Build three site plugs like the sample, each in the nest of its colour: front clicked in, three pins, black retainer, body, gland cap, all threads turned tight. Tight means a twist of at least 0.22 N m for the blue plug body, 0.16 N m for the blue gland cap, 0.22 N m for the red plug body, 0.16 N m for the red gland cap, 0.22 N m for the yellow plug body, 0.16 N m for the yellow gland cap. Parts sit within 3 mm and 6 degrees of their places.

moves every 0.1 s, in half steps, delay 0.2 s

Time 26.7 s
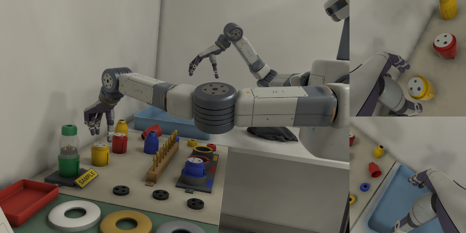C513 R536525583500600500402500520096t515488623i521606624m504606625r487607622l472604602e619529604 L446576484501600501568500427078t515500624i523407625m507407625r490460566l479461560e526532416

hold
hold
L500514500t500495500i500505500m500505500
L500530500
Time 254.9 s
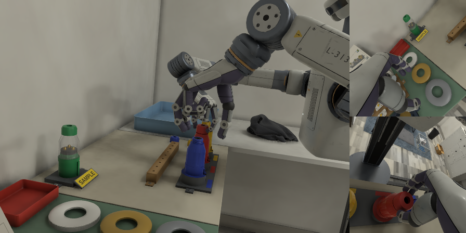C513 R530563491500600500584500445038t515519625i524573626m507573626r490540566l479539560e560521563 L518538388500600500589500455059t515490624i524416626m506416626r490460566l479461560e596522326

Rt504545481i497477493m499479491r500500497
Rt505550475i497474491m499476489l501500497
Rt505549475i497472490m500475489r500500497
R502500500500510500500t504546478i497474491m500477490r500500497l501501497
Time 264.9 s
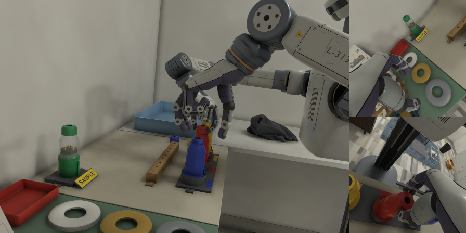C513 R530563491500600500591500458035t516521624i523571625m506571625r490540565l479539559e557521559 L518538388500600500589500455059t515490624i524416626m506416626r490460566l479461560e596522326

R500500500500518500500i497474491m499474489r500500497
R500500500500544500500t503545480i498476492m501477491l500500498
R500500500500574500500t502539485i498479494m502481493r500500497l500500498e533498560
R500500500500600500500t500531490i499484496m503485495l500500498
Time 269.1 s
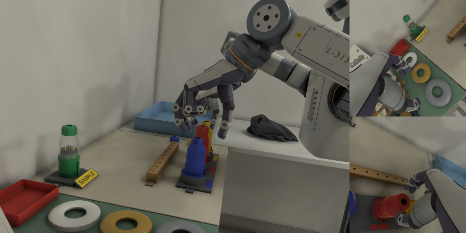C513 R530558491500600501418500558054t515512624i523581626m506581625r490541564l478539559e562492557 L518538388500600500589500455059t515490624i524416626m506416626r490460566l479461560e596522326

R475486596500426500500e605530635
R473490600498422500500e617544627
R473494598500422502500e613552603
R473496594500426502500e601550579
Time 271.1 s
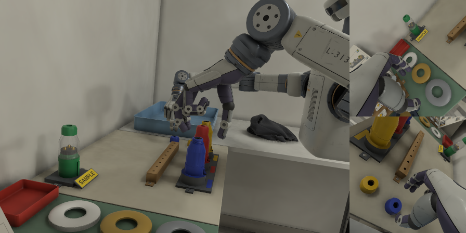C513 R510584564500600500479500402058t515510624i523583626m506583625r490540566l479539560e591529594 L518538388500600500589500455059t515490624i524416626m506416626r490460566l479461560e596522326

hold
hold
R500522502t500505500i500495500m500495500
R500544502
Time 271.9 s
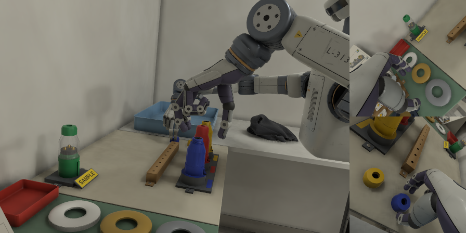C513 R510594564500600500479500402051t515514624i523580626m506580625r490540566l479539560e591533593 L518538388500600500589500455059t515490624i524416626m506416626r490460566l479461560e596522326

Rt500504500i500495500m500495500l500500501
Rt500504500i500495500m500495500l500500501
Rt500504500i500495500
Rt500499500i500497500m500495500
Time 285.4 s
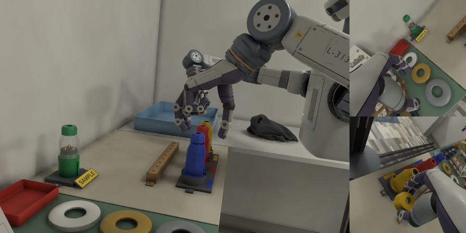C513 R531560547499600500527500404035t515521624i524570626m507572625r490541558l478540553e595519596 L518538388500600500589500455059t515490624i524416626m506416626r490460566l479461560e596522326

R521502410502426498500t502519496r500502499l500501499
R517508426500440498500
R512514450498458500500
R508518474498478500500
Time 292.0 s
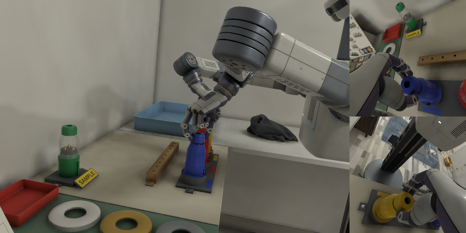C513 R537562520501600499588499452039t516518625i524572625m506571626r490540566l479539560e573522581 L524563462500600500595500532037t515481624i524429625m506427625r490460566l478461560e532496390

Ri499493499 Lt503462486i498519495r500500497l501500498
R500500500500506500500t502527493i499488497m500487496r500500497l501501497 L500498498500508500500t504458483i498521494m499522492r500500497l501499498
R500500498500530500500t504542483i498480494m499479492 L500500500500530500500t504459483i498520494m499520492l501499498
R500500498500558500500t506549476i497475491m499475489r500500497l500500498 L500500500500558500500t502466488i498516496m499516494r500500497l500500498
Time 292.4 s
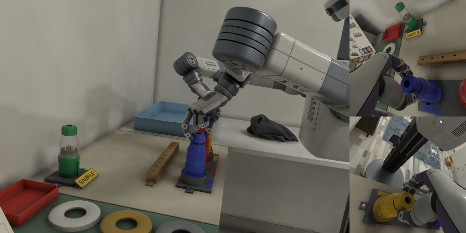C513 R537563520500600500588500452036t516521624i524572625m506571625r491540563l479539558e573522581 L524563462500600500595500531034t516478624i523429625m507428625r490460563l479460557e532496390

R500500498500588500500t506548477i497477492r500500497l500500498e558498549 L500500498500588500500t501474492i499511497m499512496l500500498e529512410
R500500498500606500500t506547479m499475490l500500498 L500500498500606498500t500483496i499507499m500508498r500499497l500500498
R502498498500614500500t505543482i498479494m499478492r499501497l500501498 L500500498500614500500t500487497i499505499m500507498r500499497l500499498
R500498498500610500500t504536487i498483496m499481494l500501498e586490551 L500500498502612500500l500499498e549520406
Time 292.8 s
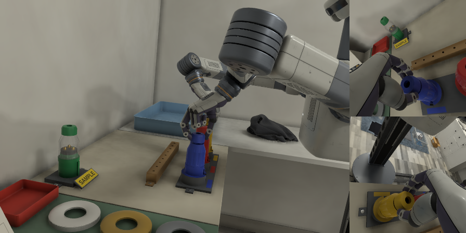C513 R537563520500600500572500430034t516522624i524571625m506571625r491540560l479540555e580522586 L524563462501600500600499504034t516478624i524430625m506429625r490460560l479460554e535497380

R500500498498596500500t503529491i498487497m499485495l500501498 L500500498502598500500t499486497m500507498r500499499
R500500500498586502500t502521495i498491498m499489497r500501498l500501498 L500500498502588500500t499480495i499509498m500510497r499498499
R500500500500582500500t501513497i498495499m500493498 L498500498502582498500t500470490i499515496m500515495
R500500498500580500500t501510498i499497499m500495498r500501499l500501499 L498500498502580498500t501465487i498517495m499517493
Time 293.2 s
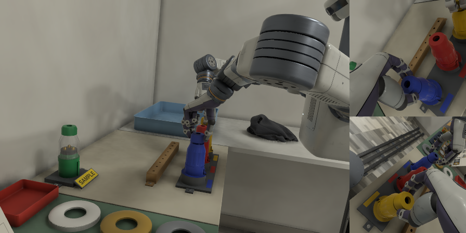C513 R537563520500600501495501400034t516521624i524570625m506571625r490541557l478541552e596520597 L524563462500600499569499428035t517479624i523429625m506428625r490459556l478459551e543501362

R500500498500580500500t501510498r500502500e532480510 L498500500500580498500t501465487r500499500e492536498
R500498498498582500500t502516497i499494499m500492498l500500501 L498500500500582498500i498518495m499519493
R500498498498584500500t503527493i499488497m500486496r500501501 L496500500500586498500t501466488i498517495m500518494
R500500498500588500500t505540485i498481495m500480493l501499501 L496500500500588498500t500469490i498516496m501516495
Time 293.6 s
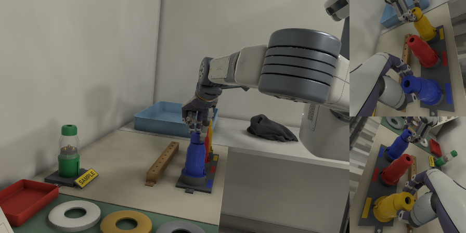C513 R537563520500600501442501419036t516520624i523571625m506571625r490542556l478542551e605518600 L524563461500600499519499402033t516478624i524429625m505429625r490457556l478458551e545507358

R500500498500594500500t506544482i498479494m499477491 L498500500500594498500t499472492i498514497m500514496
R498500498500600498500t506541483 L498500500500600498500t499475493i499512497m500513496
R498500498500604498500t505537486i498481495m500479492r500500499l500501499 L498500500500606498500t498480495i499510498m500511497e455518580
R498500500502610498500t505533489i498484496m501482494 L498502500498610498500t498482495i499509498m500510497
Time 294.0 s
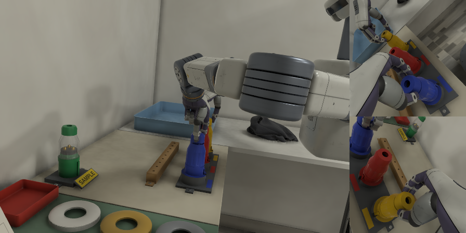C513 R537563520500600500406500467034t515522624i524571625m506572625r490543557l478541552e603515600 L524563461500600499459499409034t517478624i524429625m506428625r490457556l478458551e539514365

R498500500502608500500t504526492i498487497m501486495 L498500502498606498500t498483496e461500596
R498500498502590500500t503519496i498491498m500489497e413476435 L498500502498590498500t498481495i499510498m500511497
R500500498502564498500t502511498i499495499m500494498e442462451 L498500502498564500500t499489498i499505499m500506498
R500500500502534498500t500501500i500499500m500499500e470462468 L498500502498532500500t500499500i500501500m500501500
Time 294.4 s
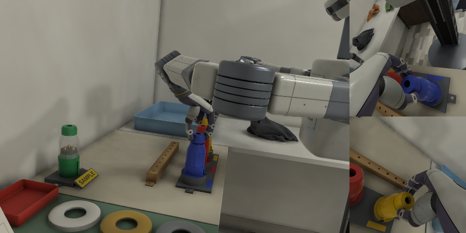C513 R537563520500600500408500539034t516522624i524571625m506571626r490543556l478542551e585513590 L524563461500600500408500460034t516478624i524429625m506428625r490457556l478458551e531517381

R500500498502502498500t500499500i501502500m500502500 L500500502500500500500t500502500i500498500m500498500
R500500500502468498500t500497500i500504500m500503500 L500500500500468500500t500504500i500496500m500496500
R500500500500436498500t501494500i500506500m500506500r500499502l500499501e558502545 L500500500498436500500t499504500i500496500m500496500
R502500500500408498500r500499504l501498505 L500500500498408500500t500503500
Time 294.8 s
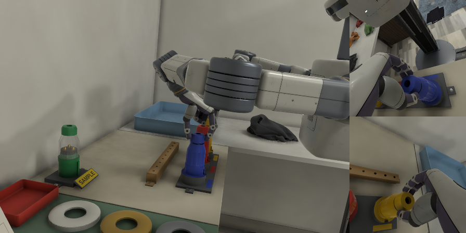C513 R537563520499600500422499562038t515520625i524572626m506573626r490543556l478542551e578507584 L524563461500600500401500486037t517480624i525428626m507427625r490457556l478458551e529516387

R502500502500392500500t500498500i500501500m500501500l500498503 L502498500500392500500e539492408
R502500502500390500500t499501500r500499506l501498506 L502498500502390500500t500501500m500501500r500501501l500501501
R500498502500396502500t499502500 L502498500502396500500t499500500i499500500r500500503l501502503
R498500502500404502500m500499499r499500503 L500500500502404500500r500501504l500502505e541476438
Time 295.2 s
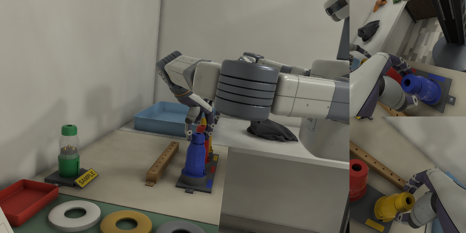C513 R537563520501600501400501510048t516515625i524578626m506578626r490542559l478540554e593509594 L523563461500600499424499435045t516483624i525424626m507423625r490457556l478458551e534516374

R498500502498410500500t500501500r500500502l500500502 L500498500502410500500r500503504l500501503e538456452
R498500502498412500500r500500502 L500498500500414500500r500502506l500500502
R498498502498418500500 L500498502500418500500l501500502
R498500502500418500500r500499501l500500501 L500500502500418500500
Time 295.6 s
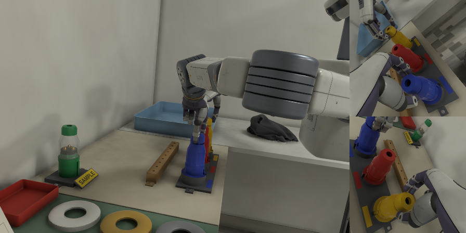C513 R537563520500600501417501444045t515516625i524576626m506576625r490541564l479539558e605513600 L524563461500600499484499401044t515483624i524424626m507424625r490459560l478461555e542511361

R498502500500420500500r500499501e466532490 L500500500502418500500r500500502
R500502500500418500500 L500500500500418500500l500500502e496486508
R502502500500418500500 L500498502500418500500
R500500500500412500500 L498498502500412502500l500500502
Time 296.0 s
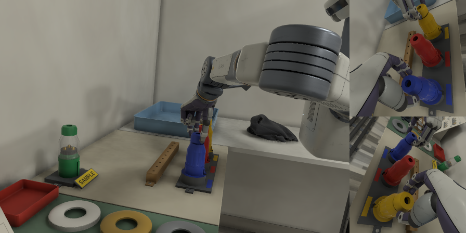C513 R537563520500600501461501408044t515517625i524576626m506576625r490540566l478539560e602517599 L524563461501600499540499408044t515483624i524424626m507424625r490460565l479461557e545503358

R498500500500404500500 L498500502500402502500
R498500500500394500500 L498500502500394502500
R500502500500386500500e415494441 L500500502500386500500e453468612
R500502500502394500500t500505500i500494500m500495500 L500500500500392500500t500495500i500506500m500505500
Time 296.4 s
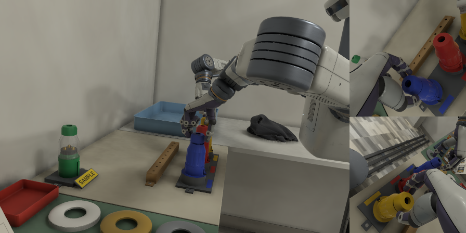C513 R537563520500600500522500402044t515517625i524576626m506576625r490540566l478539560e590522594 L524563461501600499586499448044t515483624i524424626m507424625r490460566l479461559e541501366

R500500500502410500500e438486447 L500498500498410502500
R500500500502438500500t500505500i500494500 L500500500498438500500t500495500i500506500m500505500
R500500500502470500500t500507498i500496499 L500500500498468500500t501492499i500503499m500503499
Rt501528492i498487496m500489496r500500498l501500498 Lt503472492i499512496m499512495r500499498l500500498
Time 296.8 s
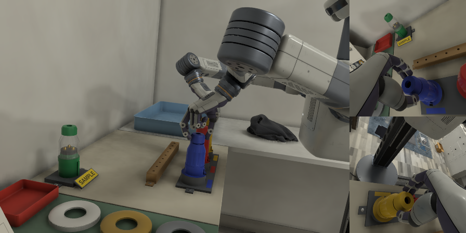C513 R537563520500600500581500441039t516519625i524572626m506573625r490540566l478539560e575521583 L524562461500600500598500518038t515481624i524428626m507427626r490460566l479461559e533496386

Rt504545481i497477492m499480491r500500497 Lt506455481i497521493m499521491r500500497
Rt505550476i497474491m499476490l501500497 Lt507451477i497524492m499523490l501500497
R500498498500502500500i497473491m499476490r500500497l501500497 L500500500500502500500i497525492m499524490r500500497
R500498498500522500500t504547478i497474492m500477491r500500497 L500500500500522498500t506455480i497524493m499523491r500500497l501499498
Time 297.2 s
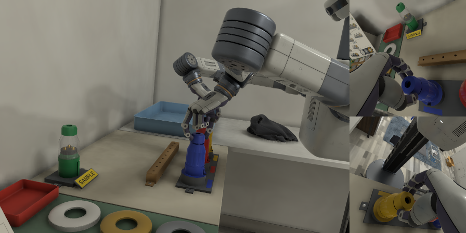C513 R537563520500600500588500453034t516522624i524571625m506571624r490540564l479539558e573520580 L524563461500600499595500531034t515479624i524430625m506429625r490459564l478461558e532496390

R500500498500550500500t503543481i497477493m500480492r500500497l501500498 L498500500500548498500t505460484i497521494m499520493l501499498
R500500498500580500500t502536487i498481495m500483494r500500497l500500498e554500546 L498500498502580500500t503467488i498517495m500516494r500500497l500500498e527512416
R500500498500602500500t502529491i498485496m500487496l500500498 L500500500502602500500t502474492i499513496m500512496l500500498
R500500498498612500500t501521495i498490498m500491498r500501497l500500498 L500500500502614500500t501483496i499508498m500508498r500499497l500500498
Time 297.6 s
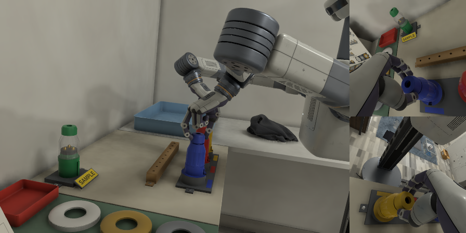C513 R537563520500600501579500439034t515522624i524570625m506571625r490540561l479539555e576521583 L524563462500600499599500516033t516478624i523430625m506429625r490460561l479460555e533497386

R500500498498612502500t501513497i498493498m500494498l500501498e590492557 L498502500500614500500t500488498i499506499m500505499r500499497l500499498e549522400
R500500500498604502500t501509498i499496499m500497499 L500500500500604500500t500491498i499504499m500504499l500499498
R500500500498592500500t501508498r499501499 L500502498500592500500t500488498i500505499m500505499r499499499e532508450
R498498500498586500500t502513498i499494499m500494499r499502499l500501500 L498502498502586498500t500480495i499509498m500508497r499498500
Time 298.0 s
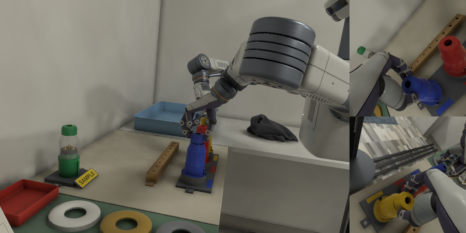C513 R537563520500600501517501402035t515521624i524570625m506571625r491540558l479539553e591520594 L524563462500600499583499445035t516480624i524430625m506429625r490459558l479460553e541501365

R498498498498582500500t503524494i498488497m499489496r499502500 L498500500502582500500t501470491i499514496m500514495
R500498498498580500500t505538487i497481495m499482494e536480512 L498500500502580500500t503460485i498520494m500519493r500499500e494538498
R500498498498582500500t506544482i497478493m499479492 L498500502500582500500t503459484l500499500
R500498498500586500500r500500499l500501499 L498500500500586498500r500500499
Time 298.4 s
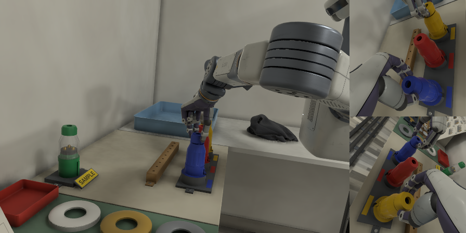C513 R537563520500600500456500410035t515521624i524571625m506572625r490542557l479541552e603518600 L524563462500600500536500407035t516479624i524430625m506429625r490458557l478459551e545504358

R500500498500588500500t505541484i498480494m500481493 L500500502500590498500t502462486
R500500498500592498500t505534488i498483495m500484494r500501499 L500500502500594500500t500468490i497515496m499515495r500499499
R498500498498598498500t504527492i498487497m500487496r500501499 L500502502500598500500t500473492i497513497m499512496
R498500498500604500500t505519496i498491498m499491497l500500499 L500502502500604498500t499480495i498509498m499509497l500500499
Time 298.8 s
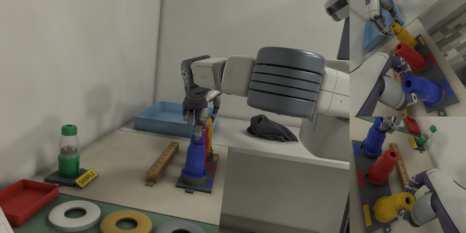C513 R537563520500600500414500449034t514522624i524570625m506571625r490542557l478542551e606514600 L524563462500600500478500402034t516479624i525430625m507429625r490457556l478458551e541512361

R500500500500610500500t505514497i499493498m499493498 L500502502500610498500t498484497i498508499m500507498e455514590
R500500500500610498500t505510499i499494499m500494499 L500502502500610500500t498486497i499508499
R500500498500594498500t504509499i499494499 L500500502498596500500t498483496i499509498
R500500498502570498500t502507499i499496499m500496499e432478445 L500500502498570500500t498487497i499507498m500506498e477498566
